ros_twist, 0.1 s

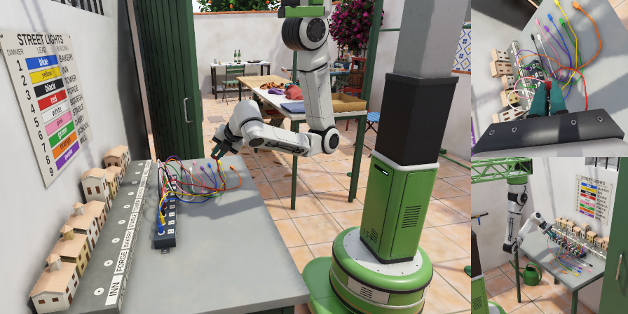R 620 -35 178, 42 -53 -74, -81 16 -57, 11. Base. Camera 681 929 562, -12 -92 -38, -99 15 -3

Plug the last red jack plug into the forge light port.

twist: {linear: {x: 0.111, y: 0.217, z: 0.039}, angular: {x: 0.49, y: -0.35, z: -0.17}}
gripper: {position: 0.000}
cmd_vel: {linear: {x: 0.000, y: 0.000}, angular: {z: 0.00}}
